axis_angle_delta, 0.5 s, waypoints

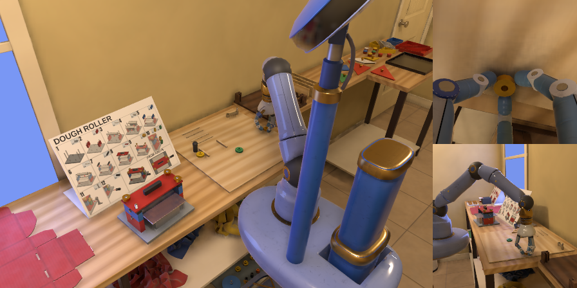R 493 -333 24, 1 -1 -100, 98 -21 1, 26, tips 0 -20 147, 19 11 147, -19 11 147. Base. Camera -398 739 909, 62 -53 -58, -65 -76 -1

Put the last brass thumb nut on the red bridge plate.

position: 0.0 0.0 0.9; rotation: 0.95 0.06 -0.30 0.6; gripper: 0.5; thumb: 0.0 0.9 -0.4; index: -1.1 -0.6 -0.5; middle: 1.1 -0.6 -0.5
base: 0.0 0.0 0.0
